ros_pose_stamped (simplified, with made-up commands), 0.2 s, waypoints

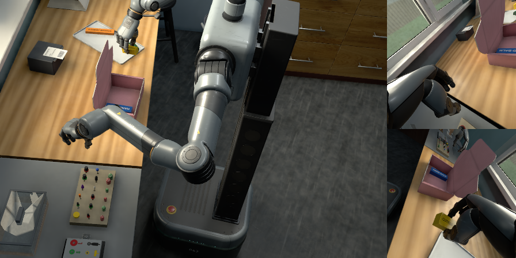R 461 -234 869, 4 -12 -99, 37 93 -9, 13, tips 17 25 124, 25 65 125, 6 44 71, -13 41 63. L 466 319 883, -3 -8 -100, -90 43 0, 39, tips 16 -19 124, 26 -74 125, 6 -74 125, -15 -75 121. Base. Camera 30 1249 2095, 5 -67 -74, -98 -19 11
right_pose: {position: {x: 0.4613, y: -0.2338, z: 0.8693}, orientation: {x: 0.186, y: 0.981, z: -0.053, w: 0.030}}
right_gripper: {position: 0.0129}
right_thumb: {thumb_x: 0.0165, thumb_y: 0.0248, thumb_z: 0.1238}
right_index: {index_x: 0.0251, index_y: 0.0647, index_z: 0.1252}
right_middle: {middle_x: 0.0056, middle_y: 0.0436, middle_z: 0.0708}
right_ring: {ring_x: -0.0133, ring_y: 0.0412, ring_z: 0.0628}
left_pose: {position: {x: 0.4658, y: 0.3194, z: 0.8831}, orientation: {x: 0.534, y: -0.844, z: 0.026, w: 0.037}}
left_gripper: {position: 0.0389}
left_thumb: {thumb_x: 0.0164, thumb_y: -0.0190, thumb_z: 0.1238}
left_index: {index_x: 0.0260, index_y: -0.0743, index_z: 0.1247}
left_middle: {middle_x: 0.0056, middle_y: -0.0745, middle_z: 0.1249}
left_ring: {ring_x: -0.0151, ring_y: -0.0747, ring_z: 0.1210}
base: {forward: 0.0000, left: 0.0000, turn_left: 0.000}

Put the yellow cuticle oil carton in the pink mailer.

right_pose: {position: {x: 0.4181, y: -0.1859, z: 0.8681}, orientation: {x: 0.062, y: 0.996, z: -0.057, w: -0.013}}
right_gripper: {position: 0.0000}
right_thumb: {thumb_x: 0.0175, thumb_y: 0.0277, thumb_z: 0.1231}
right_index: {index_x: 0.0251, index_y: 0.0599, index_z: 0.1241}
right_middle: {middle_x: 0.0056, middle_y: 0.0436, middle_z: 0.0715}
right_ring: {ring_x: -0.0132, ring_y: 0.0413, ring_z: 0.0627}
left_pose: {position: {x: 0.4661, y: 0.3194, z: 0.8831}, orientation: {x: 0.534, y: -0.844, z: 0.026, w: 0.036}}
left_gripper: {position: 0.0390}
left_thumb: {thumb_x: 0.0165, thumb_y: -0.0190, thumb_z: 0.1239}
left_index: {index_x: 0.0257, index_y: -0.0743, index_z: 0.1246}
left_middle: {middle_x: 0.0056, middle_y: -0.0745, middle_z: 0.1251}
left_ring: {ring_x: -0.0153, ring_y: -0.0746, ring_z: 0.1213}
base: {forward: 0.0000, left: 0.0000, turn_left: -0.001}
